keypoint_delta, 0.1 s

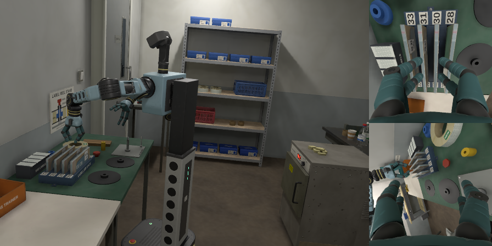R -394 479 1911, -39 58 -72, 28 82 51, 112, tips 19 -66 132, 19 67 131, -19 66 131, -19 -66 131. L -558 537 1568, -7 100 2, 99 7 -9, 30, tips 19 24 131, 19 -23 131, -19 -23 131, -19 23 131. Base. Camera 1533, 2 25 97, 100 -8 0

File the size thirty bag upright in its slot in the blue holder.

R500500500t500500500i500500500m500500500r500500500 L494458473526515511409476520t500535500i500464500m500464500r500536500 B500500500
